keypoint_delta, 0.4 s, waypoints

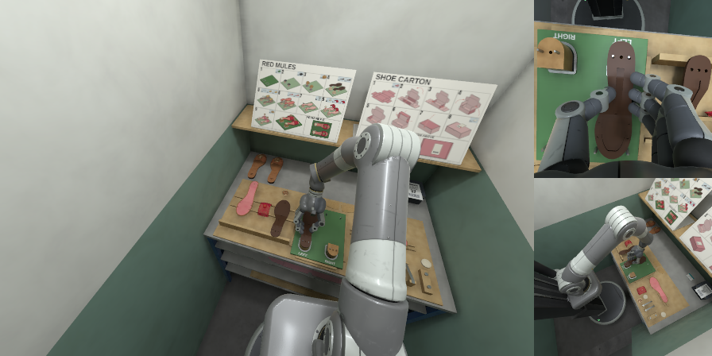R 185 841 469, -12 91 -39, -96 -1 27, 21, tips 0 -25 176, 30 20 178, 0 20 178, -30 22 178. Base. Camera 1711, 0 73 68, 100 0 0

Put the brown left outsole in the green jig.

R500501500521501494480500505t500490499i500512499m500513499r500511500 B500500500
